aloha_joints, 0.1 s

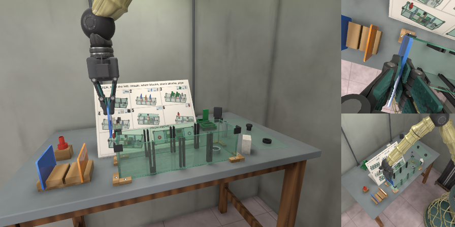R joints 149 15 3 109 -22 -41 65, 704 -301 218, 1 0 -100, -81 -59 0, 5. Torso joints 623. Base. Camera 337 138 341, 34 -90 -27, -94 -34 -3
[2.602, 0.255, 0.048, 1.901, -0.378, -0.723, 1.134, 0.04, 0.623, 0.000, 0.000, 0.000]

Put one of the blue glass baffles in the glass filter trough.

[2.671, 0.288, -0.009, 1.988, -0.403, -0.703, 1.110, 0.00, 0.623, 0.000, 0.000, 0.000]
